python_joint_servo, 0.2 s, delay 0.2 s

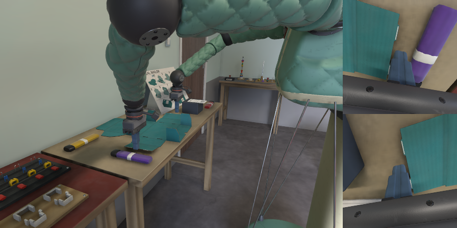R joints 85 52 -117 108 76 -62 61, 686 -288 814, 0 0 -100, 1 100 0, 0. L joints 85 49 -116 107 77 -63 62, 690 256 813, -1 0 -100, 1 100 0, 0. Torso joints 763. Base. Camera 296 978 1202, 31 -90 -30, -95 -32 0
right.servo_j([1.491, 0.908, -2.038, 1.885, 1.334, -1.087, 1.060])
right.gripper.move(0.000)
left.servo_j([1.487, 0.854, -2.031, 1.876, 1.337, -1.096, 1.084])
left.gripper.move(0.000)
torso.move(0.763)
base.move(0.000, 0.000, 0.000)

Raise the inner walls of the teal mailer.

right.servo_j([1.486, 0.888, -2.031, 1.889, 1.325, -1.090, 1.087])
left.servo_j([1.480, 0.837, -2.022, 1.879, 1.328, -1.100, 1.107])
